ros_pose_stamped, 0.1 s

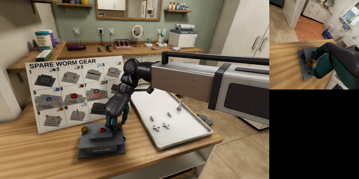R 346 546 911, 1 0 -100, -83 56 -1, 34, tips 15 23 122, 24 72 123, 6 73 123, -8 31 78, -18 32 70. Base. Camera -37 476 1297, 87 3 -50, 6 -100 4
pose: {position: {x: 0.3459, y: 0.5459, z: 0.9110}, orientation: {x: -0.470, y: 0.883, z: -0.003, w: 0.006}}
gripper: {position: 0.0343}
thumb: {thumb_x: 0.0150, thumb_y: 0.0231, thumb_z: 0.1219}
index: {index_x: 0.0238, index_y: 0.0720, index_z: 0.1229}
middle: {middle_x: 0.0059, middle_y: 0.0726, middle_z: 0.1230}
ring: {ring_x: -0.0084, ring_y: 0.0313, ring_z: 0.0784}
little: {little_x: -0.0180, little_y: 0.0319, little_z: 0.0700}
base: {forward: 0.0000, left: 0.0000, turn_left: 0.000}

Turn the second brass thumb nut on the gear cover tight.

pose: {position: {x: 0.3466, y: 0.5466, z: 0.9113}, orientation: {x: -0.666, y: 0.746, z: -0.003, w: 0.002}}
gripper: {position: 0.0314}
thumb: {thumb_x: 0.0150, thumb_y: 0.0251, thumb_z: 0.1219}
index: {index_x: 0.0238, index_y: 0.0690, index_z: 0.1229}
middle: {middle_x: 0.0058, middle_y: 0.0686, middle_z: 0.1230}
ring: {ring_x: -0.0084, ring_y: 0.0312, ring_z: 0.0782}
little: {little_x: -0.0178, little_y: 0.0321, little_z: 0.0705}
